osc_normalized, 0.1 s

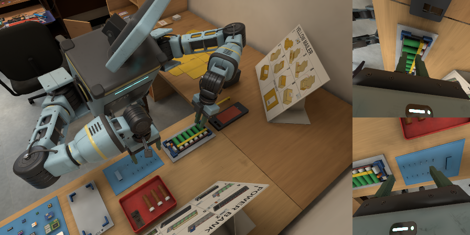R 436 -119 85, 0 0 -100, -9 -100 0, 92. L 452 142 74, -2 -24 -97, 100 -8 0, 22. Base. Camera 852 -282 802, -51 39 -77, 64 77 -4

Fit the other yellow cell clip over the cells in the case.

[0.000, 0.000, 0.000, 0.000, 0.000, 0.000, -0.68, -0.044, 0.146, 0.002, 0.000, 0.000, 0.000, 0.60, 0.000, 0.000, 0.000]
